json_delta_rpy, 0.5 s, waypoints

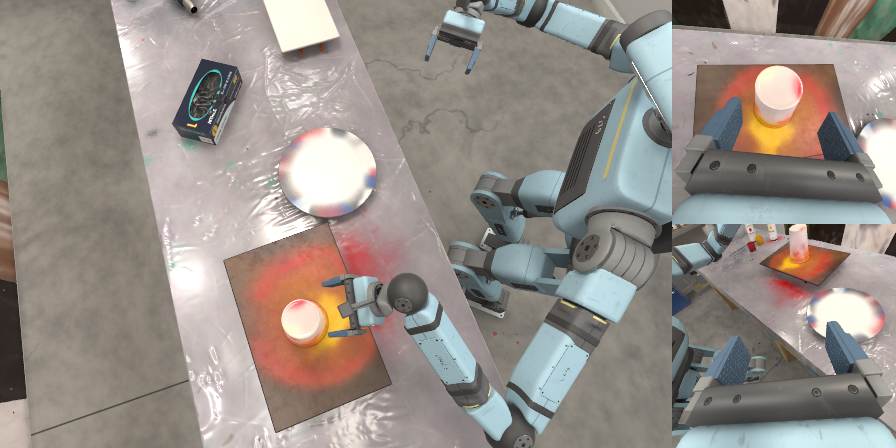R 542 -27 321, -6 93 -36, 100 7 0, 94. L 531 630 268, 67 45 -59, 56 -83 1, 94. Camera 488 709 1122, 14 -28 -95, -90 -44 0

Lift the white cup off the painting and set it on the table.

{"right": {"position": {"x": 0.1, "y": -0.1, "z": 0.2}}, "left": {"position": {"x": 67.3, "y": 53.5, "z": -62.0}, "rotation": {"roll": 0.3, "pitch": 0.6, "yaw": 1.8}}}
